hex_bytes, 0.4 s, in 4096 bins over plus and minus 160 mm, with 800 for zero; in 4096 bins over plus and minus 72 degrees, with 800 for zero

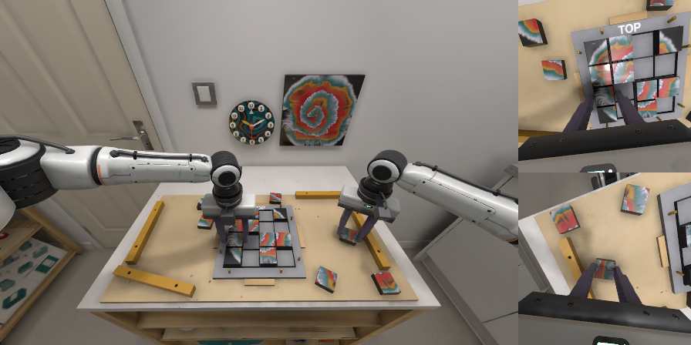R 283 483 309, 0 100 0, -89 0 45, 45. L -74 477 291, 0 100 0, 100 0 0, 55. Base. Head 0 38. Camera 1369, 0 61 79, 100 0 0

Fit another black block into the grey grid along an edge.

9199616377FB7F768FB618E87396F47FF8016D1845800800800800800
